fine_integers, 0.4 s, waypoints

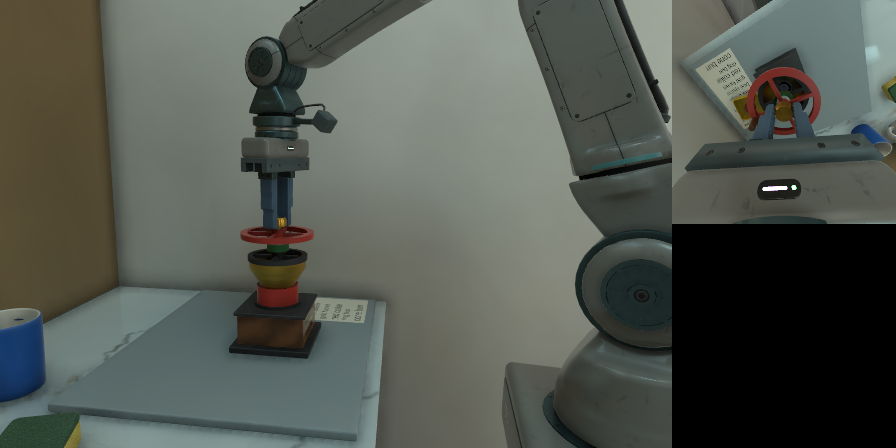R 510 -135 207, 0 0 -100, 24 97 0, 26. Camera 258 504 316, 24 -96 -17, -97 -25 1
51036,-13508,20684,3818,31165,-13,2581

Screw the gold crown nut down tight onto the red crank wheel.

50997,-13596,20671,18235,25572,-20,47
